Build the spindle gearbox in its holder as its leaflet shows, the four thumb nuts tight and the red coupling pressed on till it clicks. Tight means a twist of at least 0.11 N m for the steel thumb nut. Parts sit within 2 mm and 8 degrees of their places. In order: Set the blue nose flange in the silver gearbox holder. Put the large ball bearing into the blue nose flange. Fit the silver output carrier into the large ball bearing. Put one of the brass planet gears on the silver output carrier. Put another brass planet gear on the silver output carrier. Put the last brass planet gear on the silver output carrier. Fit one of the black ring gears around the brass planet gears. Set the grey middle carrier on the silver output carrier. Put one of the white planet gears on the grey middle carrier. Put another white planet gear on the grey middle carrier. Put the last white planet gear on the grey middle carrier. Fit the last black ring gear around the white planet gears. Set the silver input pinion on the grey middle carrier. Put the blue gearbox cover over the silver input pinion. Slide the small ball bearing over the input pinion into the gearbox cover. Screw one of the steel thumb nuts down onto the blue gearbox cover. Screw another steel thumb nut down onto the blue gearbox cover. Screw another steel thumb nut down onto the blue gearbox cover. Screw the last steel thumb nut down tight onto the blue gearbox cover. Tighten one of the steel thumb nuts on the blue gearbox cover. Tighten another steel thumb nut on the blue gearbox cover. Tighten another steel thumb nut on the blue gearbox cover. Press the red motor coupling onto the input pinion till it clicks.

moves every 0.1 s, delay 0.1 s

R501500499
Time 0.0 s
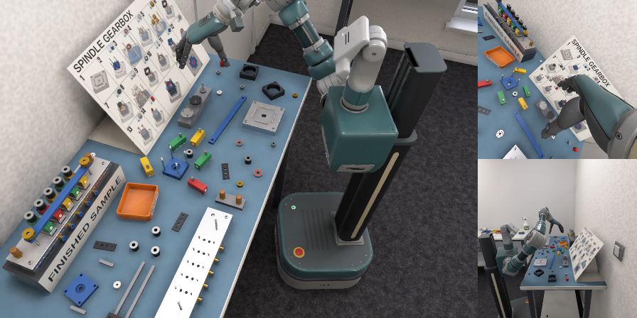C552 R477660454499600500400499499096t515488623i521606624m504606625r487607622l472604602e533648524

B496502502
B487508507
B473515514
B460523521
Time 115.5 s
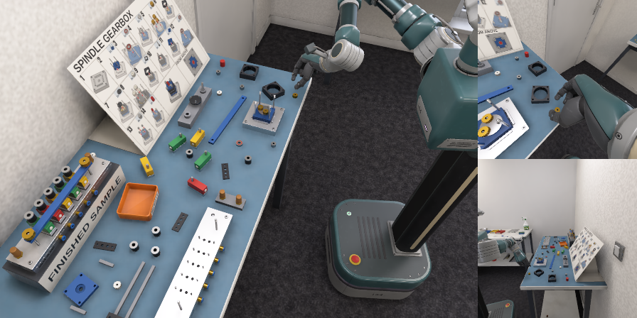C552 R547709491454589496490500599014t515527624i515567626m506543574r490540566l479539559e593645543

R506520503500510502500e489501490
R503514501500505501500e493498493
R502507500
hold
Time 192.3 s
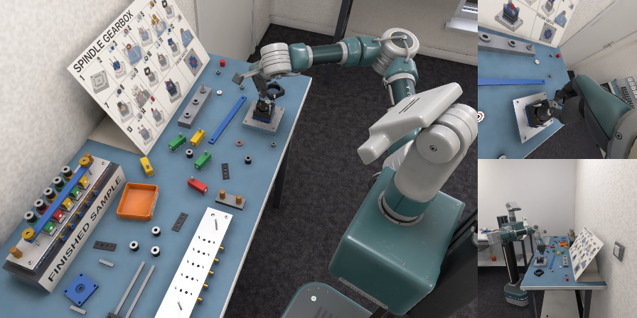C552 R518699470516599507463500593004t516533624i515560626m507544567r490541560l479541554e603655457

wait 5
R500499497
R499499497
hold
hold
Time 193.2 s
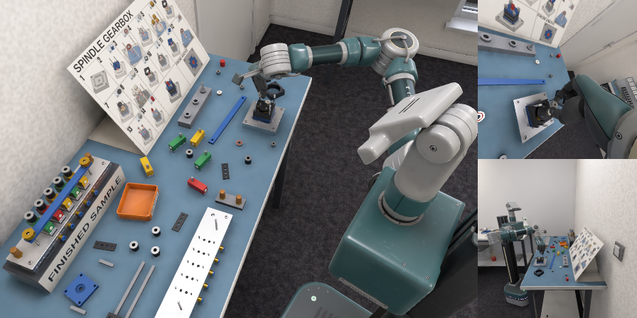C552 R518699470516599507463500593004t516533624i515560626m507544567r490541560l479541554e602655457

hold
R500504497
R500509496
R499512496
R499512497
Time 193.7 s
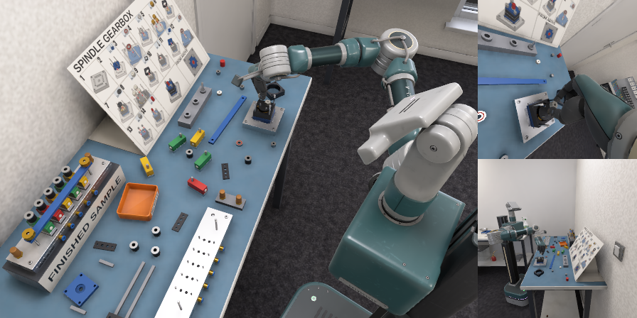C552 R517701470516598507463500593004t516533624i515560626m507544567r490541560l479541554e602656457

R500509498500500500500t499504499m500500501
R501506498
R501503499
hold
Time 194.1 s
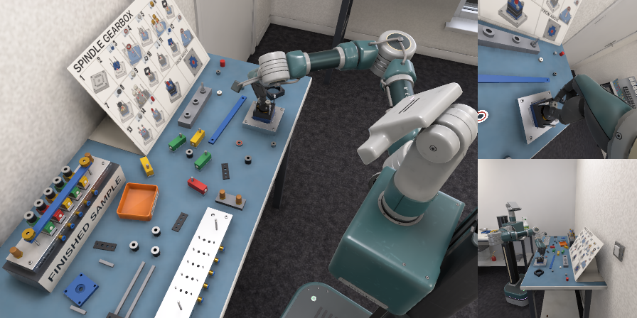C552 R517705469516598507463500593004t515533624i515561626m507544568r490541560l479541554e602657457

hold
R500499498
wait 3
R500501499
R500503498
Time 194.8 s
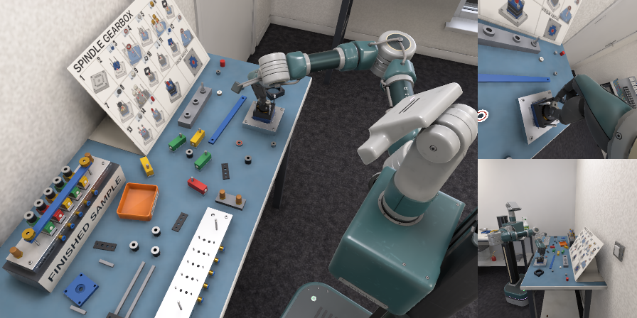C552 R517705469516598507463500593004t515533624i515561626m507544568r490541560l479541554e602658457

R500505498
R500505498
R500505499
R500504499
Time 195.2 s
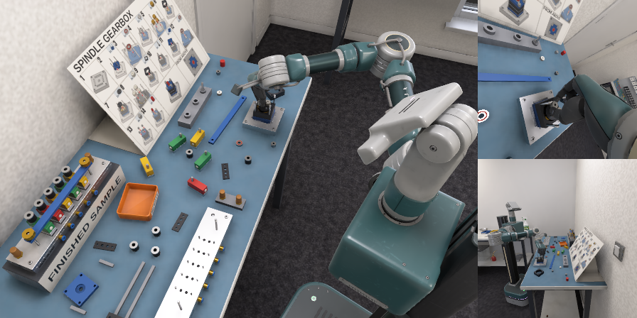C552 R517707469516598507463500593004t515533624i515561626m507544568r490541560l479541554e602658457

hold
hold
R500500498
hold
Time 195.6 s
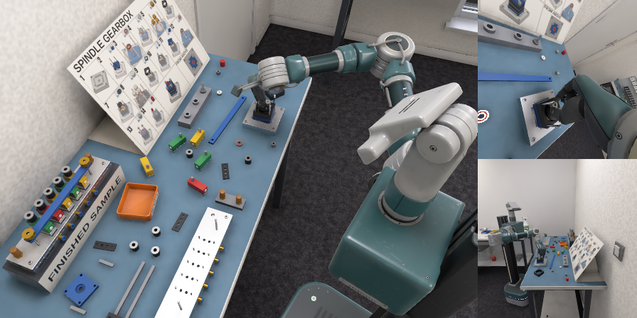C552 R517708469516598507463500593004t515533624i515561626m507544568r490541560l479541554e602659457

hold
hold
hold
R500499500
R500499501
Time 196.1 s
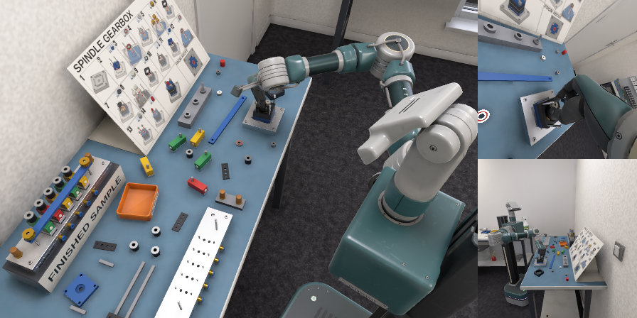C552 R517709469516598507463500593004t515533624i515561626m507544568r490541560l479541554e602659457

hold
Rt501503499i501497499
Rt500501500i500499500
Rt500499500i500501500
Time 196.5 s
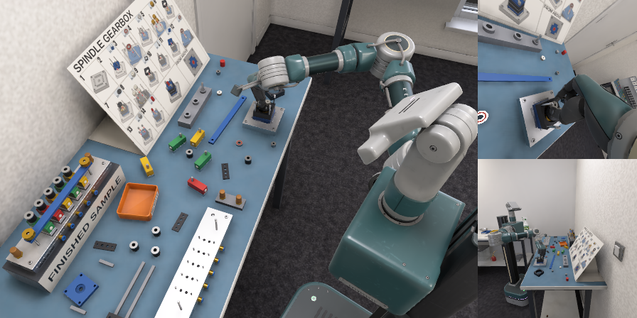C552 R517708470516598507463500593004t515533624i516561626m507544568r490541560l479541554e602659457

Rt500499500i500501500
Rt500498500i500502500
Rt500497500i500503500
Ri499503500
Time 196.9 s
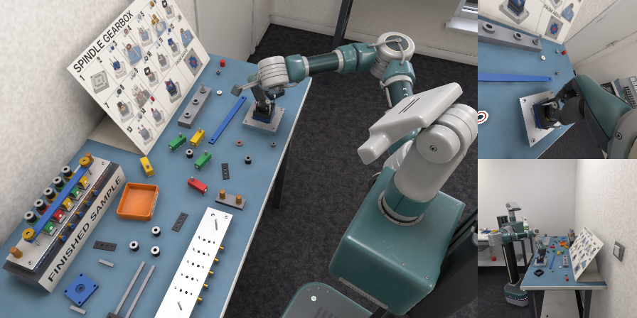C552 R517708470516598507463500593007t515531624i516562626m507544568r490541560l479541554e602659457

Rm500500502r500500502l500500502
Rr500499504l500498503
Rt500499500m499500502r500499504
Rm499500502r500499503l500499503
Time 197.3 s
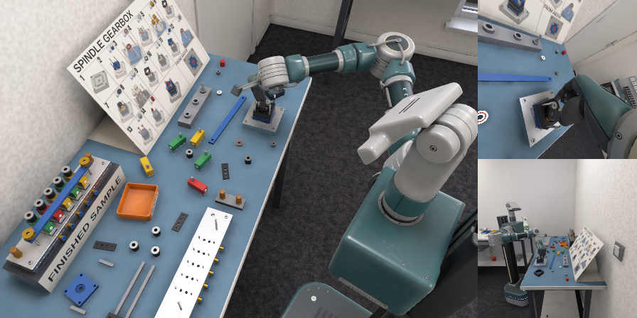C552 R517708470516598507463500593011t515529624i515565626m507544570r490540563l479539557e602659457

Rr500500502
Rm500500502
Rm500500502r500500501
Rm500500502
Rm500500502
R500494499t500498500i500502499
R500485499
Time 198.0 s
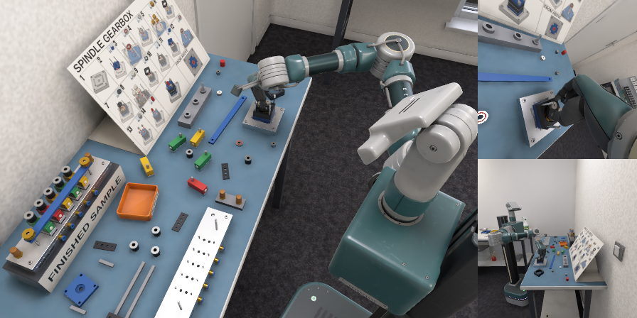C552 R517708470516598507463500593011t515528624i515565626m506544573r490540566l479539559e602659457

R500476499500501500500i500502500
R499471500
R491476507500506501500
R479488519499514503500
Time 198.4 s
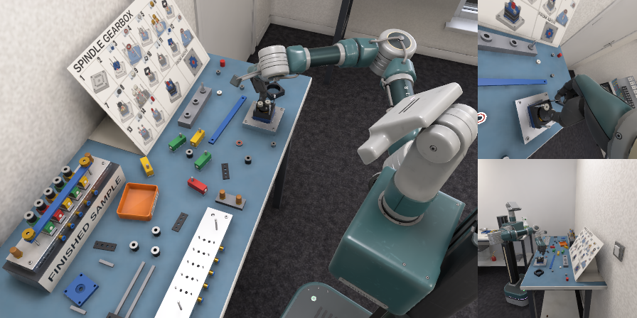C552 R517699470516599506464500593014t514526624i515567625m506544574r490540566l479539559e601656457

R467502531499522505500
R460514538499527506500
R458520540500529506500e443503493
R458521540501529506500e439508489
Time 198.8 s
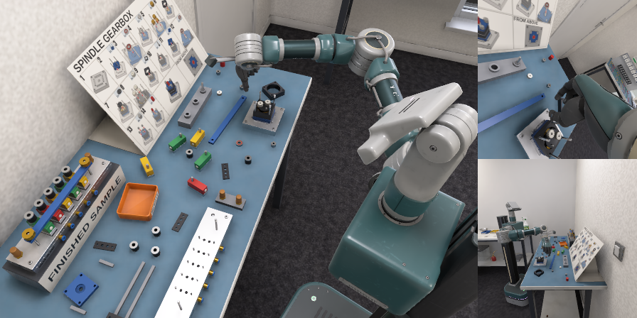C552 R503701483510599500494501600014t514526624i515567625m506544574r490540566l479539559e587655457

R461519537502527506500e440511485
R466519532502524506500
R474518525503519505500
R481518518503514503500
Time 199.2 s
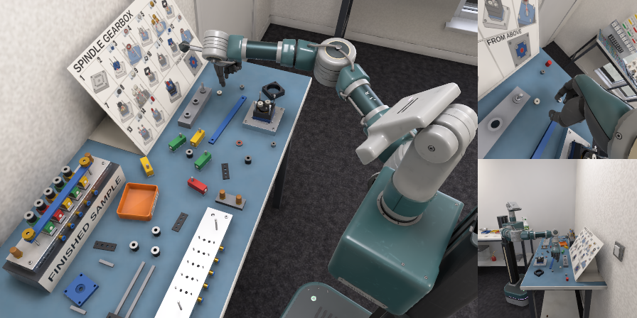C552 R488709497503600498529501596014t514526624i515567625m506544574r490540566l479539559e564659451

R488517511502509502500
R494514505
R498509501
hold
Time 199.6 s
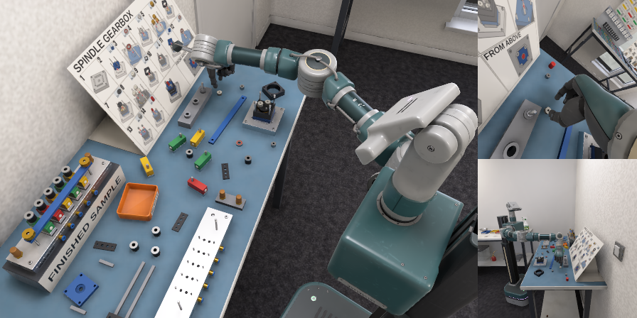C552 R484716501500600499539501592014t514526624i515567625m506544574r490540566l479539559e552663446

hold
hold
R501500499
hold
hold
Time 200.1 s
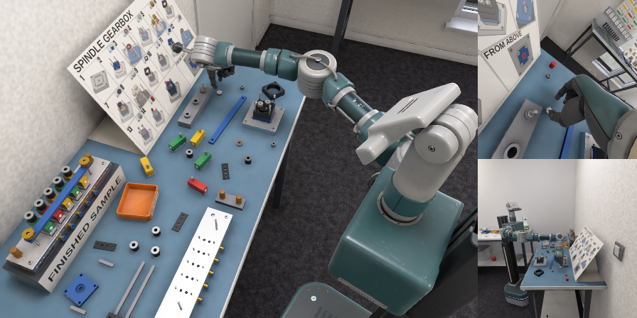C552 R483717501500600499539500592014t514526624i515567625m506544574r490540566l479539559e552664446

R500499498
hold
hold
R503505494
R505512490501501500500
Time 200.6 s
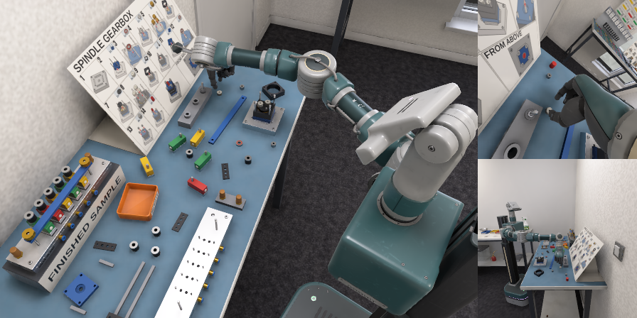C552 R483717501500600499539500592014t514526624i515567625m506544574r490540566l479539559e552664446

R505517491
R502517495
R500514498
R500510499
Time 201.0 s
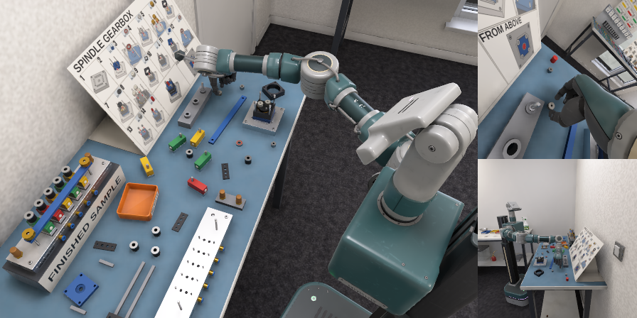C552 R485723499500600500539499592014t514526624i515567625m506544574r490540566l479539559e554666447

hold
R501501498
hold
hold
Rt500505500i500495500
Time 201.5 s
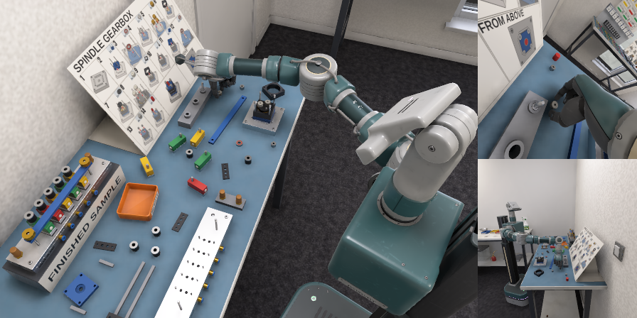C552 R484725499500600501539499592014t514526624i515567625m506544574r490540566l479539559e554668447

hold
Rt500505500i500494500
Rt501500500i500497499
Rt501505499i501492498m500500499r500500499l500500499
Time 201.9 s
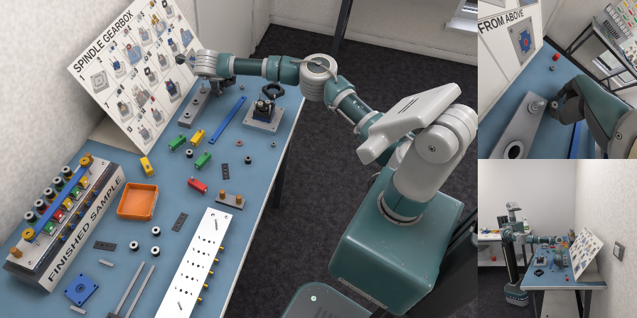C552 R485725499500600501539499592008t515532624i515565626m506544574r490540566l479539559e554668447

Rt501507498i502491497m500500497r500500497l501500497
Ri501493498
Rm500500497r500500497l501501497
Rm500500497r500500497
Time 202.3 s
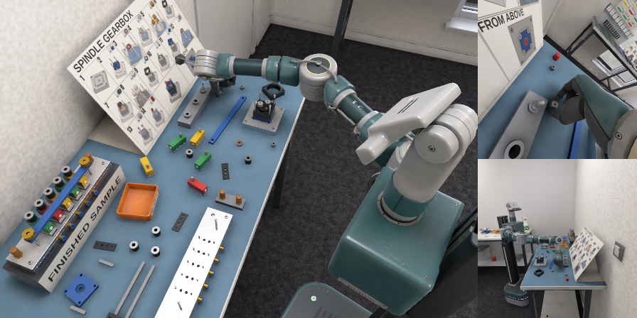C552 R485726499500600500539499592004t515534624i516560625m506544571r490540563l479539556e554668447

Rm500500497r500500497l500500498
Rm500500497r500500497l500500498
hold
Rm500500497r500501498l500501499
R501498499
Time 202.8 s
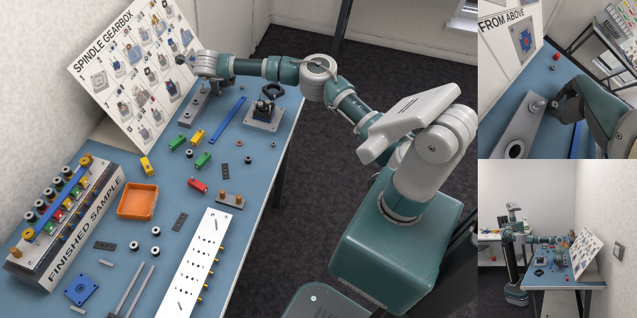C552 R484726499500600500539500592004t515534624i516560625m507544567r490540559l479540553e554668447

R501490499
R502479498r499501499l500501499
R504467494500502500500
R510460490500505500500
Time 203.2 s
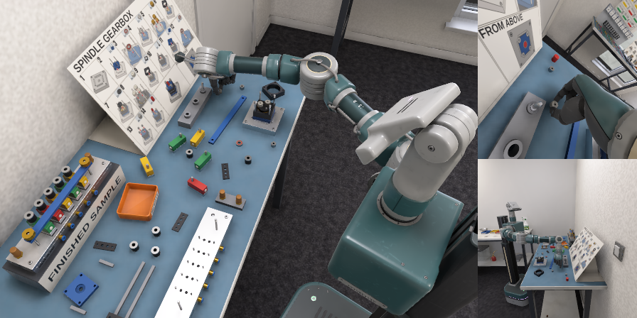C552 R485722499500600500539500592004t515534624i516560625m507544565r490541558l479541553e554666447

R520457481500511500500
R530458472500517500500
R539466463499522500500e526478508
R545475458499525499500e528473506
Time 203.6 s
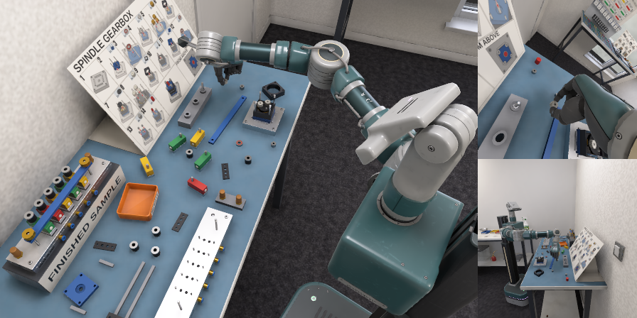C552 R491706493500600501552500586004t515534624i516560625m507544565r490541557l478541552e561658450

R547483457499526499500e527470504
R545486458499525499500e525467500
R540490463499523499500e521468497
R535494468499520498500e518472495
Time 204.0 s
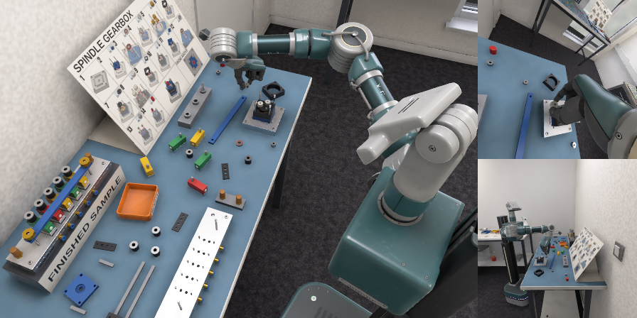C552 R509698477499600501577500564004t515534624i516560625m507544565r490541557l478541552e572646452

R528500474499517498500e514483497
R522505479499513499500e511493500
R513509487499508499500e506498501
R506509493e501497499
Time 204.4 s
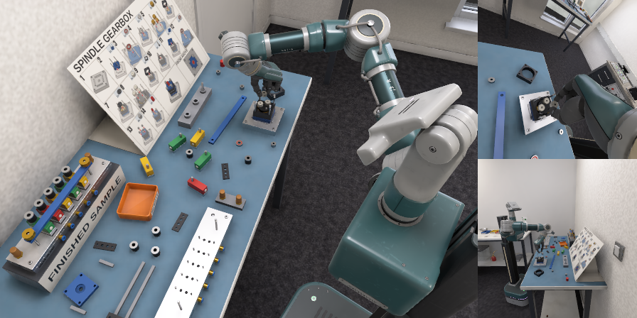C552 R520697466500600501589500545004t515534624i516560625m507544565r490541557l478541552e579638451

R501506496499501500500e498496498
R500502497e499496498
R501500498e499497499
R501500499
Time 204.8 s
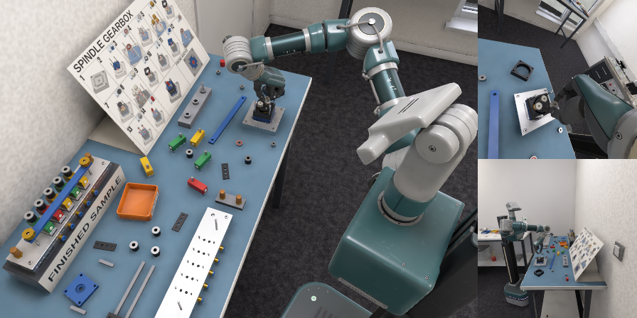C552 R522700465500600500591500542004t515534624i516560625m507544565r490541557l478541552e579637450

hold
hold
hold
R500507498
R500513498
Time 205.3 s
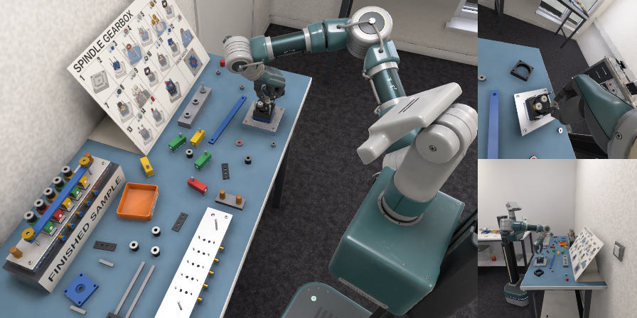C552 R522700465500600500591500542004t515534624i516560625m507544565r490541557l478541552e579636450

R501515498
R501510498
R501505498
R500502499
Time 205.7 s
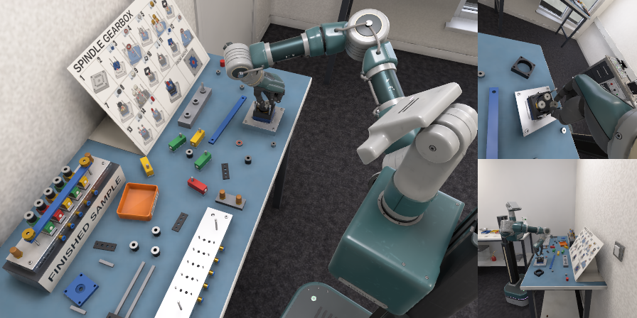C552 R522706465500600500591500542004t515534624i516560625m507544565r490541557l478541552e579638451

hold
hold
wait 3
R500502498
R500505498
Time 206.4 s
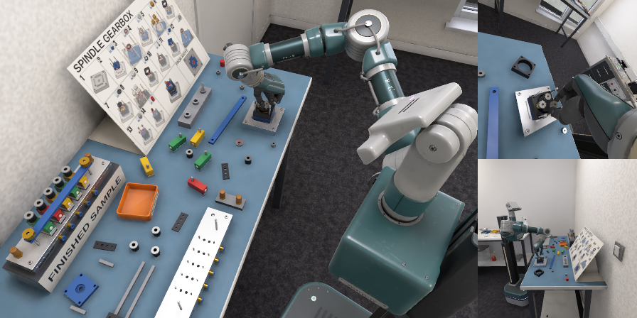C552 R522706465500600500591500542004t515534624i516560625m507544565r490541557l478541552e579639451

R500506498
R500505498
R500503498
hold
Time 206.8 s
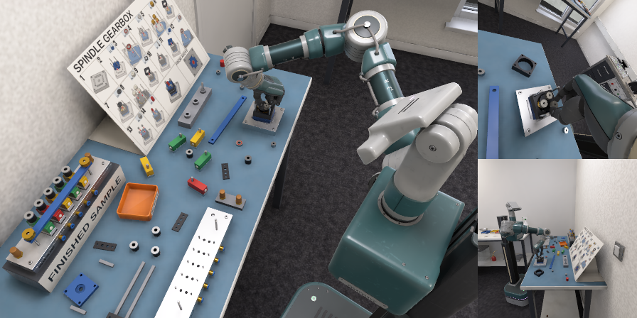C552 R522708465500600500591500542004t515534624i516560625m507544565r490541557l478541552e578640451

hold
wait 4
R499500499
R498500499
hold
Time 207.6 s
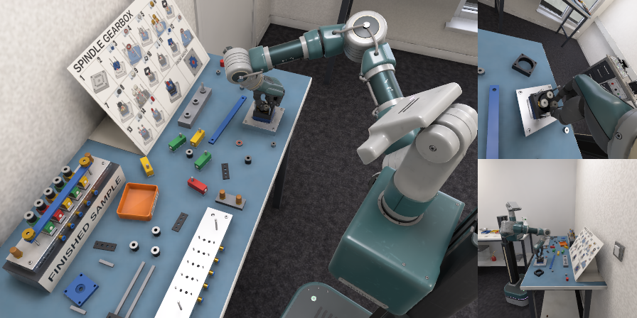C552 R522709465500600500591500542004t515534624i516560625m507544565r490541557l478541552e578640451

Rt501504499i501496499r500501500
Rt500501500i500499500
Rt500499500i500501500r500499500
Rt500499500i500501500r500499500
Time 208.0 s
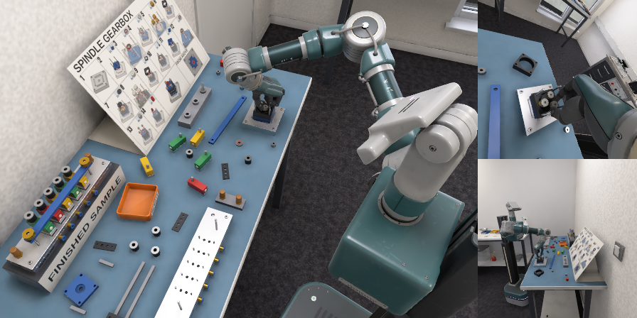C552 R521709465500600500591500542004t515533624i516561625m507544565r490542557l478541552e578640451

Rt500499500i500501500
Rt500499500
hold
hold
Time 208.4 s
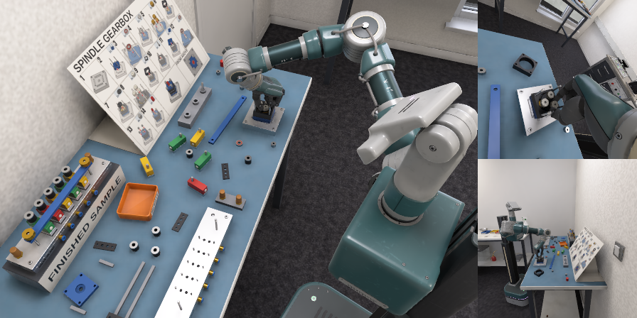C552 R521709465500600500591500542006t515532624i516562625m507544565r490541557l478541552e578640451

Rt500497500i499503500m500499503r500500503l500498502
Rt500495500i499504500m500499505r500499504l501498503
Rm500500504l501499505
Ri500502500m500500502r500500502
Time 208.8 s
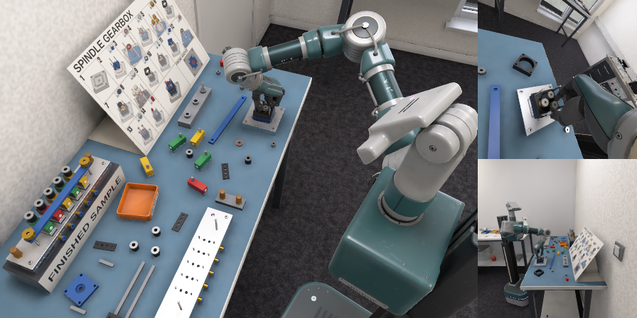C552 R521709465500600500591500542010t515529624i515565625m507543568r490541560l478540554e578640451

Rm500500502r500500502l500500503
Rr500500502
Rt500499501m500500502r500500502l500500502
Rm500500502r500500502
Rm500500502r500500502
Rm499500502
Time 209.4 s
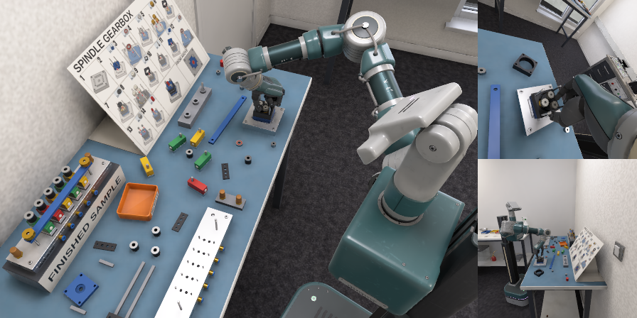C552 R521709465500600500591500542014t515526625i515567625m507543572r490540565l479539559e578640451

R500495499m499501502r500500501
R500489499
R500483498
R501480498
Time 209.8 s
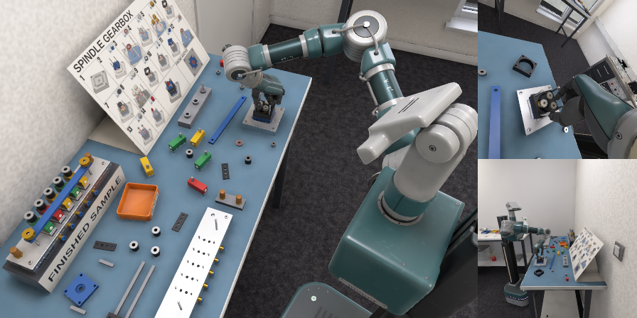C552 R521706465500600500591500542015t515526625i515567625m506544574r490540566l479539559e578639451

R500481498
R500484499
R500489499
hold
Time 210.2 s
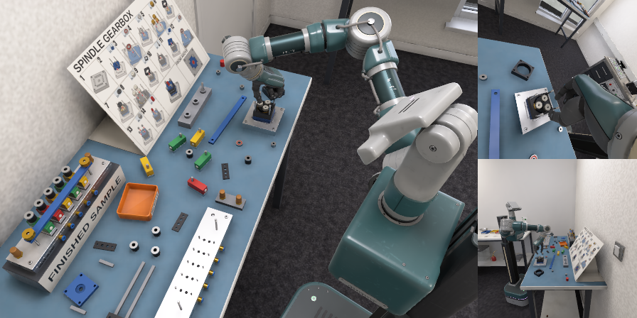C552 R521699465500600500591500542015t515526625i515567625m506544574r490540566l479539559e579637450

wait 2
Ri500501501
Rt500496501i500506502m500500504r500500501
Rt500485501i500518502m499505522r500498512l501498506
Rt500472500i501525500m498528543r499508537l501500526
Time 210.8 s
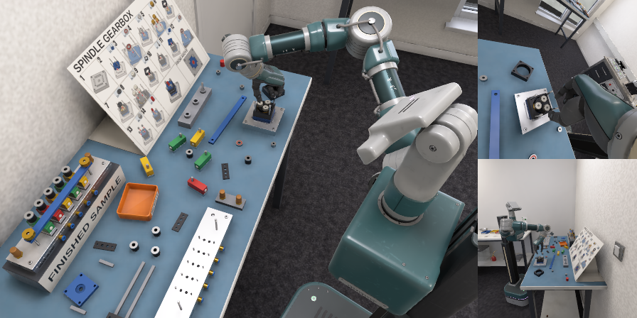C552 R521699465500600500591500542020t515523625i515572627m506543578r490540567l479539560e579636450

Rt500469498i504528498m499551543r495544553l497524545
Rt500477497i504519497m499550525r498568539l492558537
Ri503511498m500530508r499550515l493561514
Ri502504499m500517500r501525499l496536497
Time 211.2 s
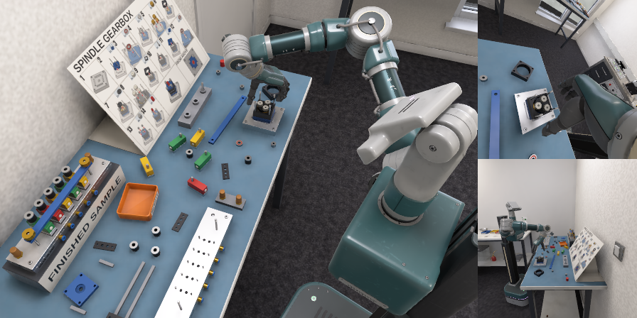C552 R521699465500600500591500542094t515490624i519603625m504595626r487592624l473579610e579636450

Rr500509498l500512495
R500498499t500502501i501498501m500498499r500499499l501495502
R501491502t500508501i500492501m500489500r500491500l501496502
R503483508500499500500t500512501i500488501m500488500r500488500l500494503
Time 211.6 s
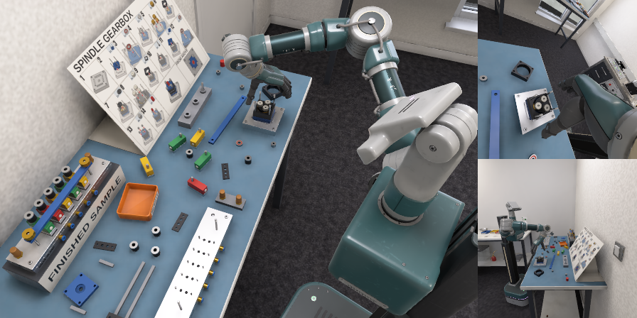C552 R521698465500600500591500542096t515489623i521604625m504602625r488602622l472597606e579636450

R506481522500498500500t500506502i500496501m500501500r500495500l500500501
R509486537500497500500t500506502i500500501m500502500r500498500l500499501e508498500
R512493551500495500500t500499500i500497500m500497500r500498500l500499501e508502502
R514500558501494500500t500503498i500498499m500495500e507506504
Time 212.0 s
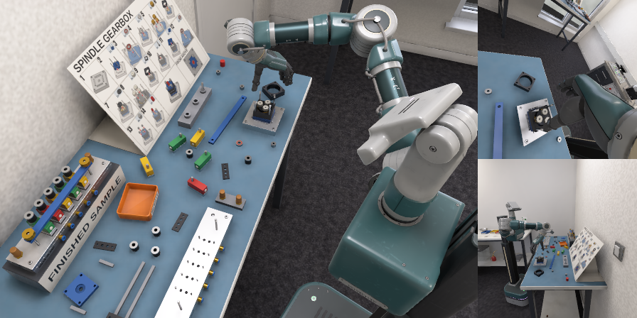C552 R524692476500600499590500544083t515500626i521597626m504597625r488594622l472595607e581635450

R515513558501494500500t500498499m500496500
R513525551501495500500t500501499i500498499
R509536537501496500500i500499500
R506539522t500506501i500497501m500498500
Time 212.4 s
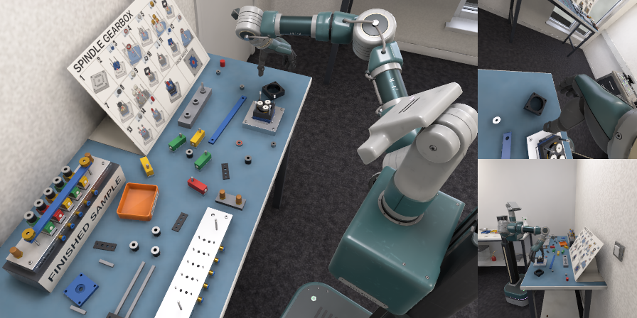C552 R529698498501600499586500551078t515500625i521593625m504592625r488592622l473592608e583639452

R503537510t500499500i500499500m499500500
R502531504t500503500i500497500m500499500
R501522501t500505500i500496500m500499500
R501514499t500498500i500501500m501500500
